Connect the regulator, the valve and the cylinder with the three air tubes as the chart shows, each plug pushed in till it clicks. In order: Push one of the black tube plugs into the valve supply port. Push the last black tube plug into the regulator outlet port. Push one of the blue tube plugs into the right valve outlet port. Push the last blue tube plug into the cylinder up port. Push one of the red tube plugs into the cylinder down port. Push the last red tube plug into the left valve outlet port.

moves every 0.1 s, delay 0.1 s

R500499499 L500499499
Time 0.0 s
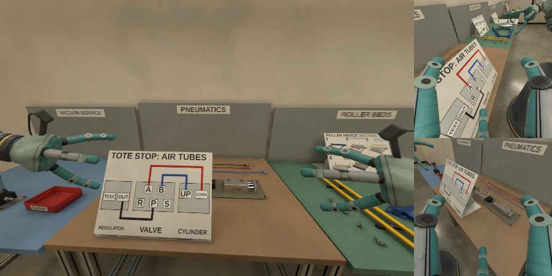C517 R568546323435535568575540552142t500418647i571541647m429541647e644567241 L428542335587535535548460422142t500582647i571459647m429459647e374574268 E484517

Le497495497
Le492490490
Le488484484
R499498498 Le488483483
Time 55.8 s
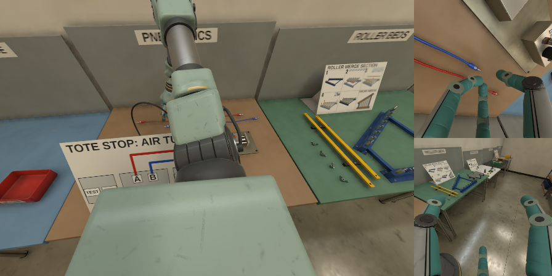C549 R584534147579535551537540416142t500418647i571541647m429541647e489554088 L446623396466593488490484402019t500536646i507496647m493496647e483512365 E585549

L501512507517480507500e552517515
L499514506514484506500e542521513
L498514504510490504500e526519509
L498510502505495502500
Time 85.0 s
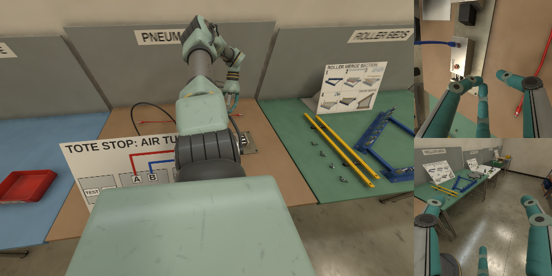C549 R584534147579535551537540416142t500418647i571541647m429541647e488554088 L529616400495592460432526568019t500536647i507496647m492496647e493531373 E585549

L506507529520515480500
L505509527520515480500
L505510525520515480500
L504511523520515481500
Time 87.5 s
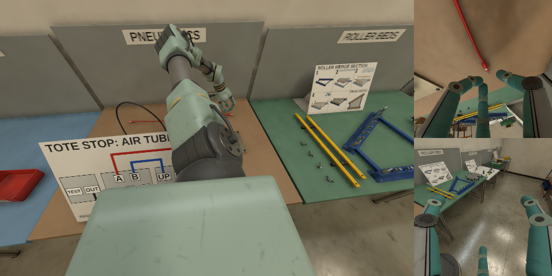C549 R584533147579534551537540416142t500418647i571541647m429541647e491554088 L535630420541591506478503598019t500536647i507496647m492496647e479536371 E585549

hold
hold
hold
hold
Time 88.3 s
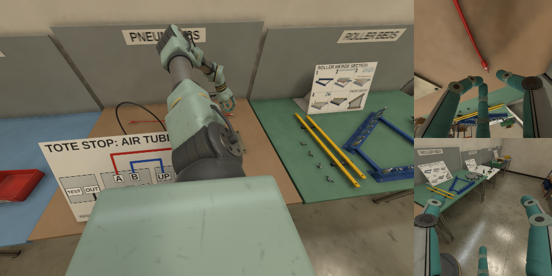C549 R584534147579535551537540416142t500418647i571541647m429541647e489554088 L535630420540591506478503598019t500536647i507496647m492496647e477536371 E585549

R499499499 L499516500500506500500
L498520500500506500500
L499521500500505500500
L499519500
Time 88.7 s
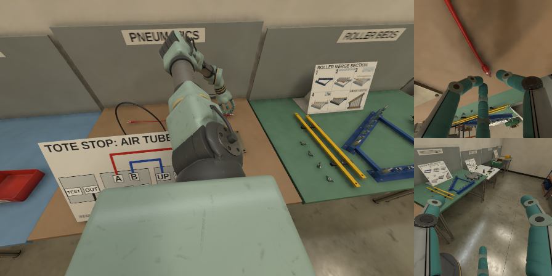C549 R584534147579535551537540416142t500418647i571541647m429541647e489554088 L534636421540591503485504599019t500536647i507496647m492496647e478542372 E585549

L500514500
L499508500
L499503499
hold
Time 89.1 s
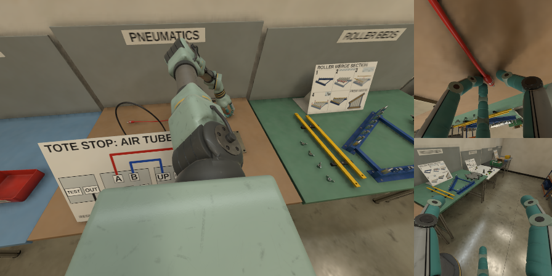C549 R584534147579535551537540416142t500418647i571541647m429541647e489554088 L534642421540591502487504599019t500536647i506496647m492496647e480544373 E585549

L499500499i501500500
Lt500499500
Lt500498499i502500500
Lt500496500i497502500m504502500
L499501499t500495500
L499501499
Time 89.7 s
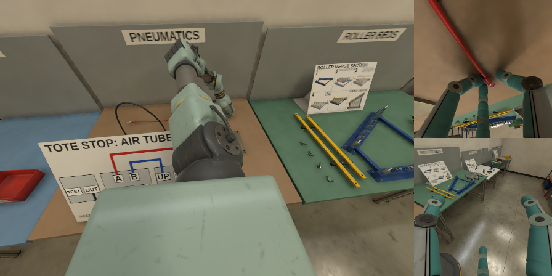C549 R584534147579535551537540416142t500418647i571541647m429541647e489554088 L534642421540591502487503599016t500533646i506496646m493496647e480544373 E585549

L500502499t500495500
Lt500495500
Lt500495500
Lt500495500
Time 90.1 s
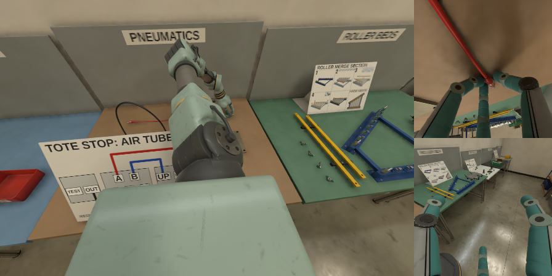C549 R584534147579535551537540416142t500418647i571541647m429541647e489554088 L534642421540591503487503599012t500528647i505497647m492497648e480544374 E585549

Lt500495500
Lt500495500
Lt500495500
L500503499t500496498i494504496m510504494
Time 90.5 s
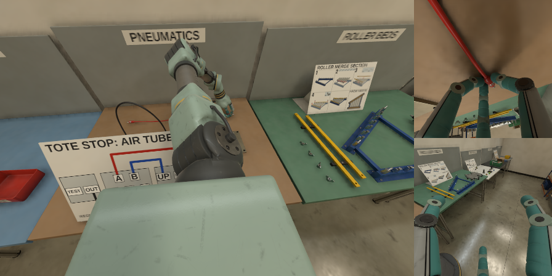C549 R584534147579535551537540416142t500418647i571541647m429541647e489554088 L534642421540591503486503599009t500524647i505497647m492497648e480544374 E585549

Lt500488495i484510489m520510487
L500503499499501500500t500481490i476515480m528515478
Lt500480490i474515478m529515476
Lm529514477
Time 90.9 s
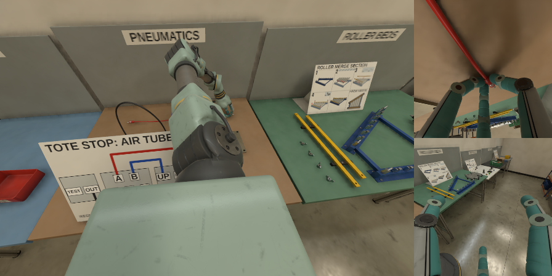C549 R584534147579535551537540416142t500418647i571541647m429541647e489554088 L534642421541591503487503599005t500522645i504498646m494499647e480545374 E585549

Li475514479
L500499499
L500487498
L499472496500500501500
L497455489500501508500t500484493i477513482m526512480
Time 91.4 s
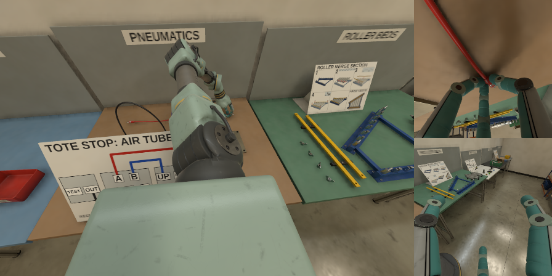C549 R584534147579535551537540416142t500418647i571541647m429541647e489554088 L534640420540591502487504599005t500521645i504498646m494499647e479542372 E585549

L496444480501503516500t500488495i481510487m522510485
L496445472502505524500t500485494i479511484m524511483
L496453466502506529500t500483493i477513482m527513480e522448489
L495463461502506531500t500481491i474514479m529514477
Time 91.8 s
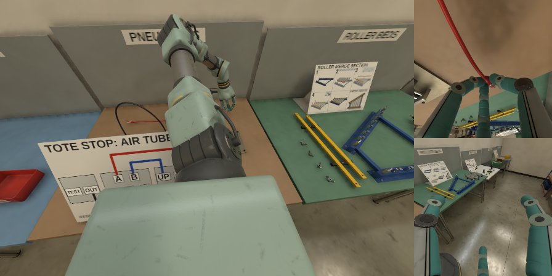C549 R584534147579535551537540416142t500418647i571541647m429541647e489554088 L532622413520598502491500600006t500522645i504498646m494499647e482523369 E585549

L494469458502506532500
L493475455502506533500
L492480452501506533500
L491484450501506533500
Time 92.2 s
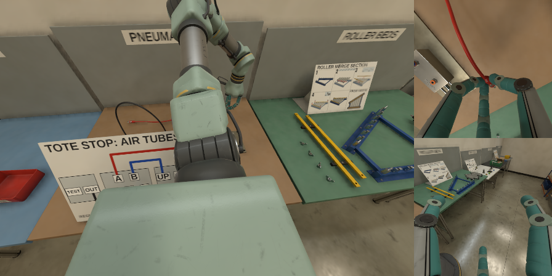C549 R584534147579535551537540416142t500418647i571541647m429541647e489554088 L529611398479598505500495600005t500521645i504498646m494499647e497509365 E585549

L490487450502506532500
L490492452502506532500
L491496454502506532500
L492502457501505533500
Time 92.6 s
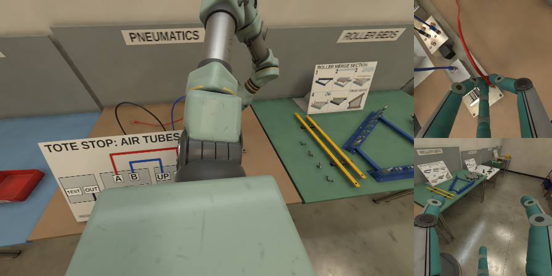C549 R584534147579535551537540416142t500418647i571541647m429541647e488554088 L525607380442581510510494599005t500521645i504498646m494499647e520504360 E585549

L492507461501505532500
L492517467501505530500e568542491
L493524472501505527500e555554497
L494527481501503519500t500483492i476513481m527513479e533553505
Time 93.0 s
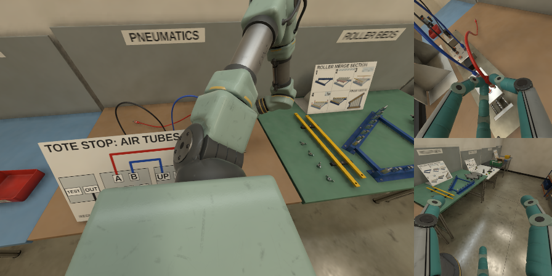C549 R584534147579535551537540416142t500418647i571541647m429541647e488554088 L522610367416552517519498598005t500521645i504498646m494499647e545517357 E585549

L495524490500501510500t500487495i481510487m522510485e516539506
L497515497
L498506500i481510486
Lt500487494
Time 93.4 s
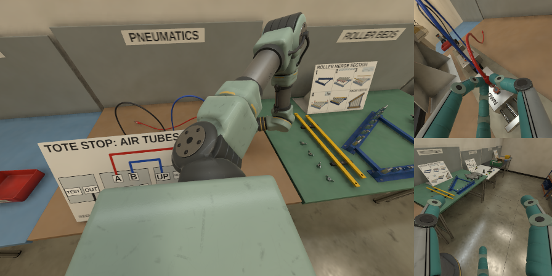C549 R583534147579535551537540416142t500418647i571541647m429541647e488554088 L520617363410540519521500598006t500522646i504498646m494499647e550528358 E585549

hold
hold
hold
hold
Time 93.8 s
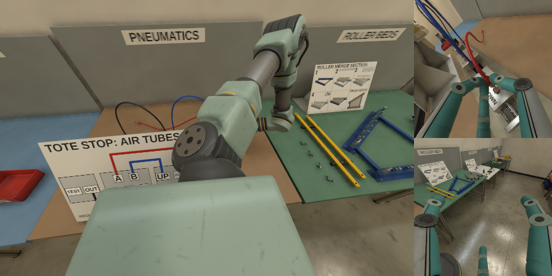C549 R584534147579535551537540416142t500418647i571541647m429541647e488554088 L521617363410540518520500598006t500522646i504498646m494499647e549528358 E585549

hold
L499500500
hold
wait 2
L500502500500500502500
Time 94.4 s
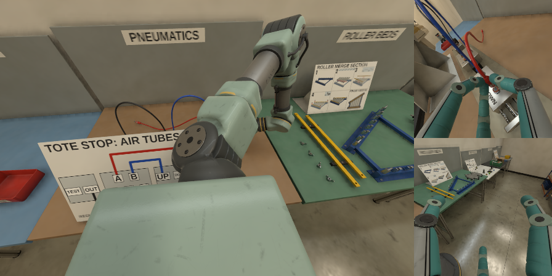C549 R584534147579535551537540416142t500418647i571541647m429541647e488554088 L521618363410541518520500598006t500522646i504498646m494499647e549528358 E585549

L501505499499500503500t500484492i478512482m525512481
L500506498i477513482m526512480
L499505499t500483492m527513480
L498503500
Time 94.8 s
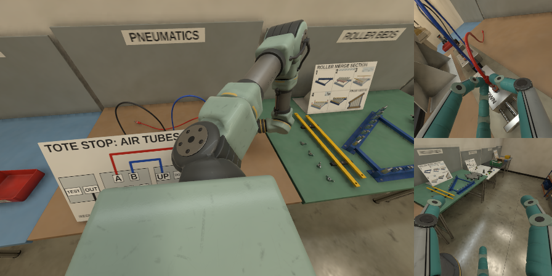C549 R584534147579535551537540416142t500418647i571541647m429541647e488554088 L521619363409538518520502598005t500521646i504498646m494499647e552531358 E585549

L498503500
L498503499
L499504500
L499504500
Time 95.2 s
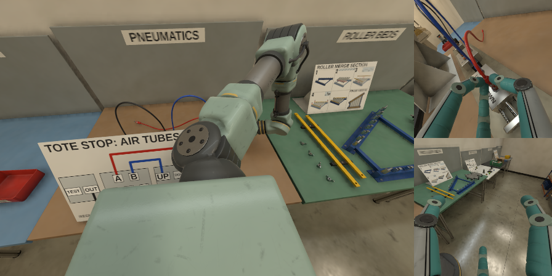C549 R583534147579535551537540416142t500418647i571541647m429541647e488554088 L521621362409538518520502598005t500521646i504498646m494499647e552532358 E585549

L499504500
L499503500t500481490i474514478m529514476
Lt500478489i471516475m531515473
Lt500476487i469517471m534517469
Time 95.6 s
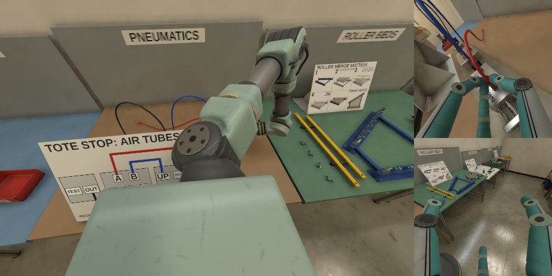C549 R584534147579535551537540416142t500418647i571541647m429541647e488554088 L521622363409538518520502598005t500521646i504498646m494499647e552533358 E585549

hold
hold
L499502501
L499505501
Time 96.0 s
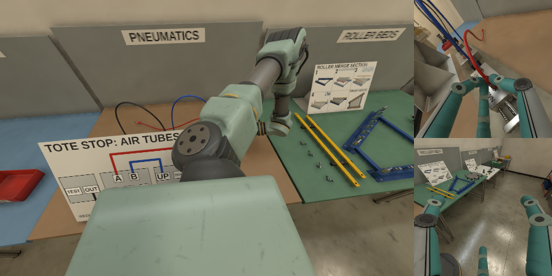C549 R584534147579535551537540416142t500418647i571541647m429541647e488554088 L521622362409538518520502598004t500521645i504498646m494499647e553533358 E585549

L500507501501500499500
hold
hold
hold
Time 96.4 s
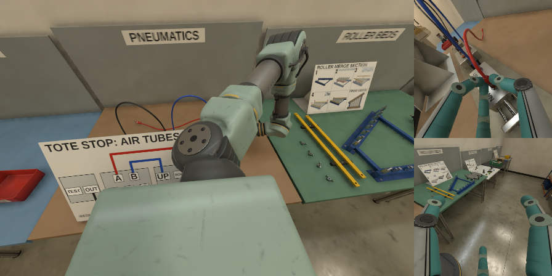C549 R584534147579535551537540416142t500418647i571541647m429541647e488554089 L521623363409538518520500598004t500521645i505499646m495499647e553534358 E585549

L500503502
hold
hold
L500503502
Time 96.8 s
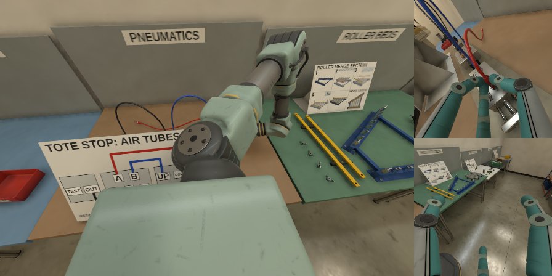C549 R584534147579535551537540416142t500418647i571541647m429541647e488554089 L521623363409538518520500598004t500521645i505498646m495499647e553535358 E585549

hold
hold
Le492505507
R499500502 L499504502
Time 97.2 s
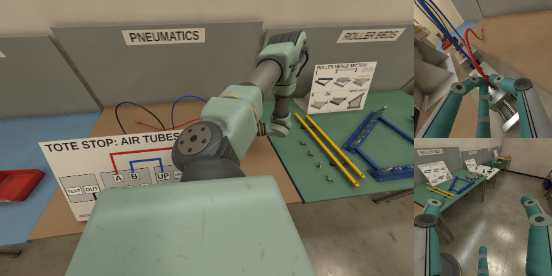C549 R584534147579535551537540416142t500418647i571541647m429541647e488554089 L521624363409538518520500598004t500521645i505498646m495499647e553535359 E585549

R499501502 L499505502
R499502502e501504500 L499506502e500506501
R499502501e502505500 L499508502e500506500
R499503502e502505500 L499508502m532517470e500507500
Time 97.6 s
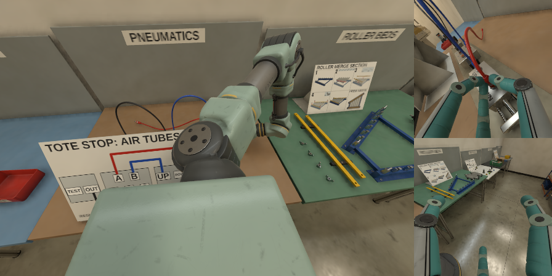C549 R584535147579535551537540416142t500418647i571541647m429541647e488555089 L521624363409538518520500598004t500520645i505498647m496499647e552536360 E585549

R499503502e501504500 L499507502e501506499
R498501502e501503500 L499506502e499505501
R498500502 L499507502
L499506502t500479489i468516473m529516473
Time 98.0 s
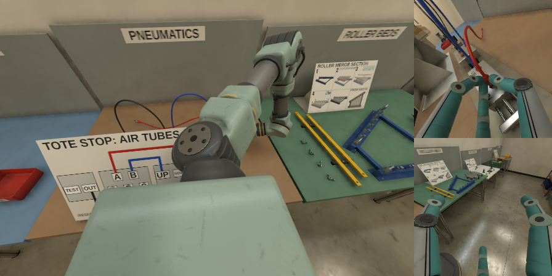C549 R584534148579535551537540416142t500418647i571541647m429541647e488554089 L521623363409538519520499598004t500520645i507499647m497499647e551535360 E585549

Lt500483492i472514479m525513479
Lt500487495i476511484m520511485
Lt500492497i481508488m515508489
Lt500496499i483507490m514507490
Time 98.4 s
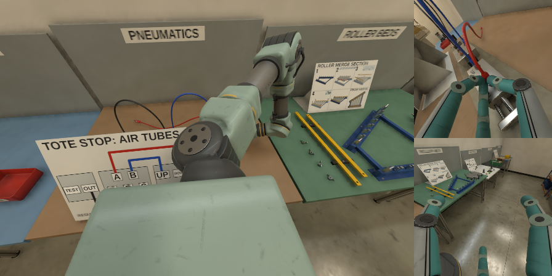C549 R583534148579535551537540416142t500418647i571541647m429541647e488554089 L522624363409538518520500598002t500517644i507499647m497499647e551536359 E585549

Li482507489m515508489
L496501502t500495498i481508488m517508488
L496499503t500494497i480509487m518509487
L496497503t500493496i479509486m519509486
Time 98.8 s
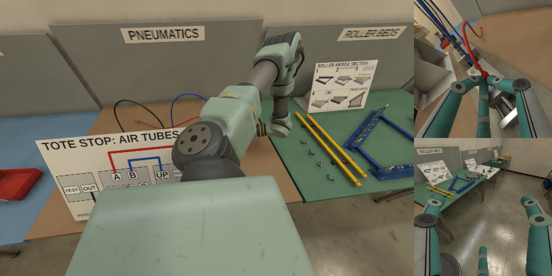C549 R583534147579535551537540416142t500418647i571541647m429541647e487554089 L522624363410539519520500598002t500517644i507499647m496500647e551535359 E585549

Lt500492496i478510485m520510485
Lt500491496i478510484m522510484
L496498502i477511484m523511483
Lt500490495i476512482m524512482
Lt500489495m525512481
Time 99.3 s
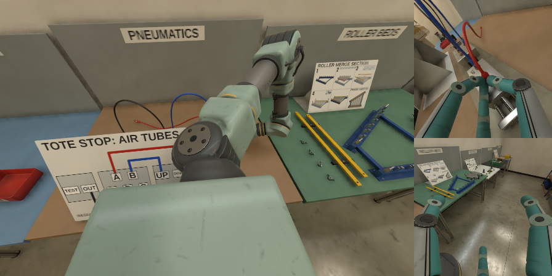C549 R583534147579535551537540416142t500418647i571541647m429541647e487554088 L521624363410539518520501598002t500517644i505499647m495499647e550535359 E585549

Lt500488494i475513480m526513479
Lt500487494i474513480
Lt500487493i473514478m527514477
Lt500486492i472514477m528514476
L496498502t500485492i471515476m529515475
Li471515475m530515474
Lt500484491i470515474m531515473
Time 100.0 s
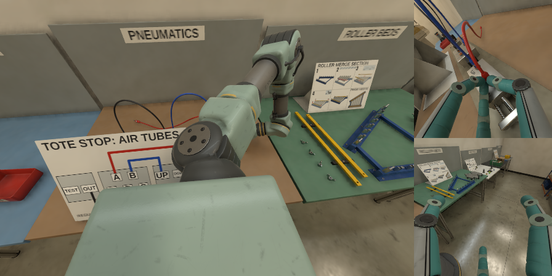C549 R583534147579535551537540416142t500418647i571541647m429541647e487554088 L521624363410539518520501598002t500516644i505499647m495499647e550535359 E585549

Lt500483491i469516473m532516472
Lt500507499i492503494m509503493
Lt500511499i502497500m498497500
Lt500509497
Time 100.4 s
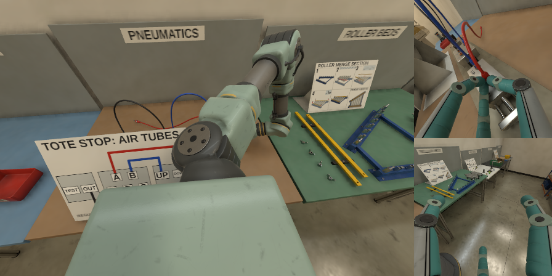C549 R583534147579535551537540416142t500418647i571541647m429541647e487554089 L521623363410539518520501598005t500520642i505499646m494499647e550535360 E585549

Lt500512499
L499499501t500511502m501498499
Lt500509504m501499499
Lt500504504
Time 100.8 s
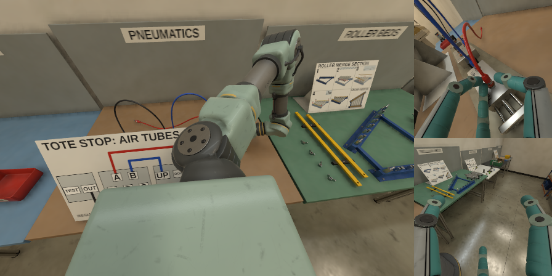C549 R583534147579535551537540416142t500418647i571541647m429541647e488554088 L521623363410539518520501598018t500534644i507495647m493496647e551535359 E585549

Li500501499
hold
Lt500500501i500501500
R499499500 Lt500501501
Li499501500
hold
Li498502499
L502497500
L512489501501499500500i498502499
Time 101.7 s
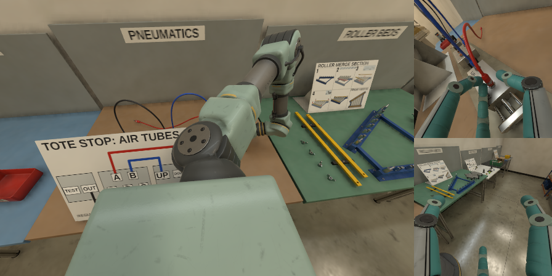C549 R584534147579535551537540416142t500418647i571541647m429541647e488554088 L521623363410539518520501598019t500536647i507496647m493496647e551535359 E585549

L519480504504496499500
L518471511511489496500i499500500
L508467519517482494500i500499500
L497470523522477492500
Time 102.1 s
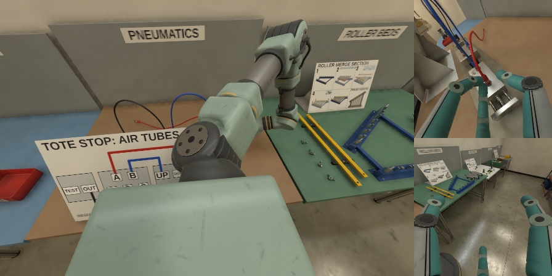C549 R584534147579535551537540416142t500418647i571541647m429541647e487554088 L527614366409541512508488599019t500536647i507497647m492496647e549527358 E585549

L486476524523476492500
L478481525523477493500
L472483525523477493500
L466486525523477493500
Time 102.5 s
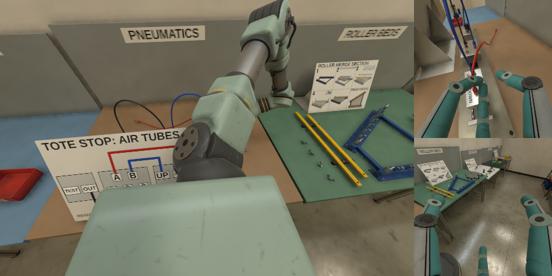C549 R584534147579535551537540416142t500418647i571541647m429541647e488554088 L521607375412548498476461589019t500536647i507496647m493496647e536520363 E585549

L460488525523476493500
L453491526523476493500
L448493525523477493500
L443497524523477493500
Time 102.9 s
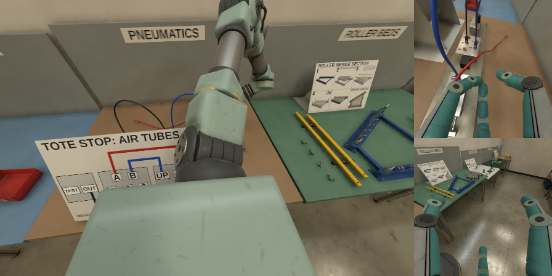C549 R584534147579535551537540416142t500418647i571541647m429541647e488554088 L505604384420559487448442563019t500536647i507496647m493496647e516515367 E585549

L440499523523477493500
L436502522523477493500
L433503521523477493500
L430506519523477493500
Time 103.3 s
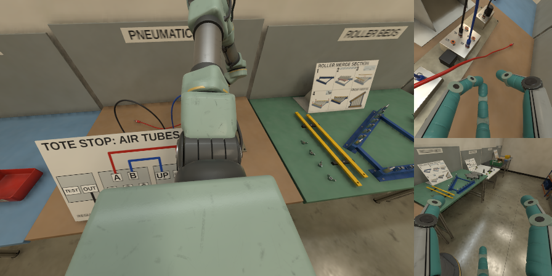C549 R584534147579535551537540416142t500418647i571541647m429541647e488554088 L483605392431570484428435525019t500536647i507496647m493496647e497510365 E585549

L428507517523477493500
L427509515522477493500
L427510515523477493500e452501489
L428512513523477493500
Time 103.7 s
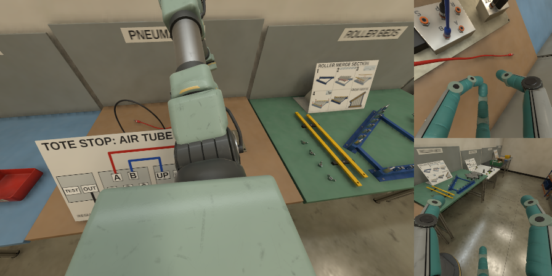C549 R584534147579535551537540416142t500418647i571541647m429541647e489554088 L457609398442580486421441484019t500536647i507496647m493496647e481508362 E585549

L429513511523477493500
L430513509523477493500
L432513508523477493500e452513485
L436514507523477493500
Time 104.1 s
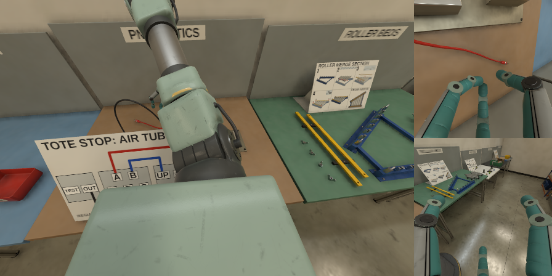C549 R584534147579535551537540416142t500418647i571541647m429541647e489554088 L432614403453588495427458446019t500536647i507496647m493496647e463512357 E585549

L440514506523477492500
L445514504523477493500
L449515503523477493500
L454517503521478494500
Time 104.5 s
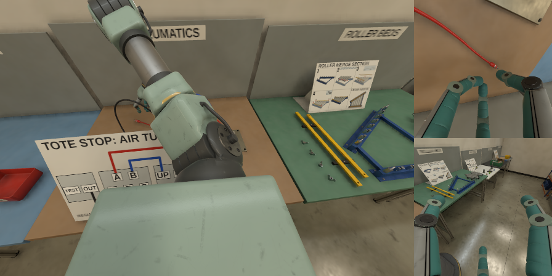C549 R584534147579535551537540416142t500418647i571541647m429541647e489554088 L411620405461592509445484418019t500536647i507496647m493496647e448518350 E585549

L460517502518482494500e468524484
L473516501512488496500e477521489
L485513500507493498500
L494507501
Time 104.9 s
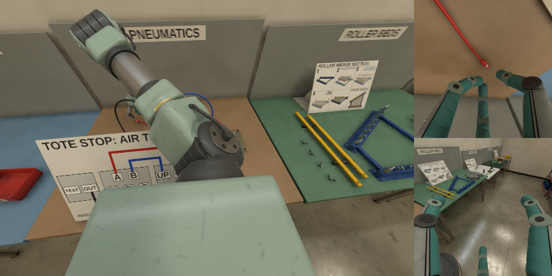C549 R584534147579535551537540416142t500418647i571541647m429541647e489554088 L400627406464592518461503408019t500536647i507496647m493496647e439526346 E585549

hold
L501499500
hold
hold
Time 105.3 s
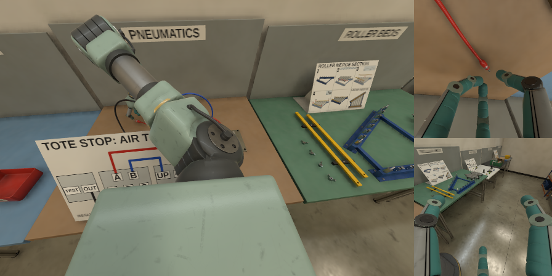C549 R584534147579535551537540416142t500418647i571541647m429541647e489554088 L399628406464591518461503408019t500536647i507496647m493496647e439527346 E585549

hold
hold
L501498499
L502498499
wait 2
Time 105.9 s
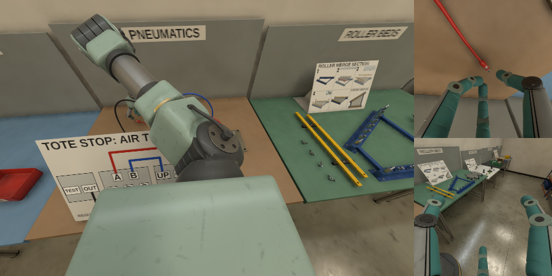C549 R584534147579535551537540416142t500418647i571541647m429541647e489554088 L400628406464591518461503408019t500536647i507496647m493496647e439527346 E585549

hold
L500503501
L500508501500498500500
L500516502501497500500
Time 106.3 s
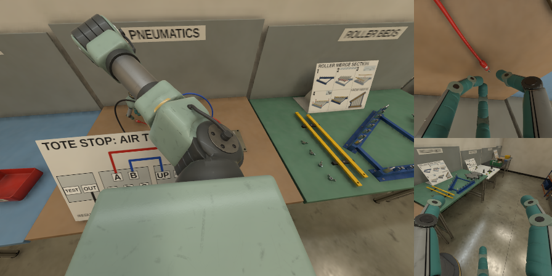C549 R584534147579535551537540416142t500418647i571541647m429541647e489554088 L399629406464591518462503408019t500536647i507496647m493496647e439528347 E585549

L500520502501497500500
L500522501500498500500
L500519501
L501514500
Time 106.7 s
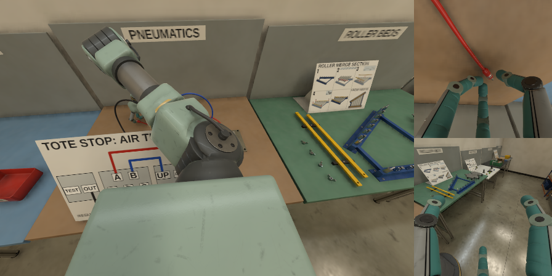C549 R584534147579535551537540416142t500418647i571541647m429541647e489554088 L399637406463591517465504406019t500536647i507496647m493496647e439534349 E585549

L501508500
L500503499
hold
hold
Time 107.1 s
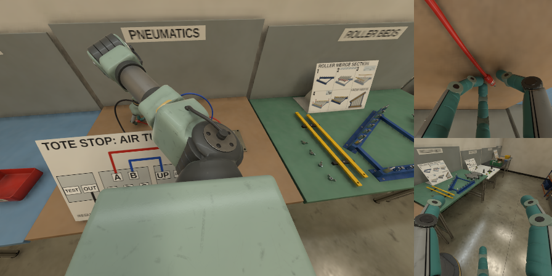C549 R584534147579535551537540416142t500418647i571541647m429541647e489554088 L399639407463591517465504406019t500535647i507496646m492496647e439536350 E585549

hold
L500501500t500496500i497502500m504502500
L500502500t500495500
L501503500t500495500
L501504501t500495500
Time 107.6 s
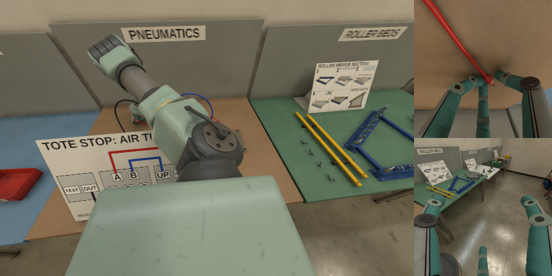C549 R584534147579535551537540416142t500418647i571541647m429541647e489554088 L399639407463591517465503406014t500532647i505497647m493497648e439537350 E585549

Lt500495500
Lt500495500
Lt500495500
Lt500495500
